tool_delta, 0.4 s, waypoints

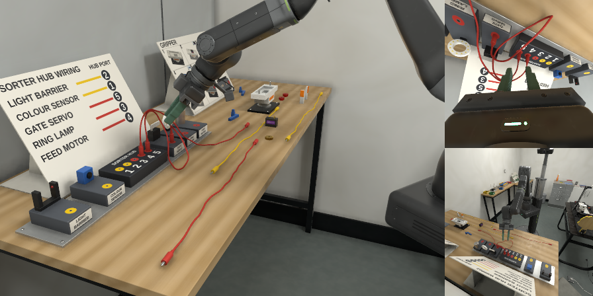R -138 325 992, -63 77 6, 10 15 -98, 28. Base. Camera 465, 0 39 92, 100 0 0

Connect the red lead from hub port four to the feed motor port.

R555427459500533455500 B500500500
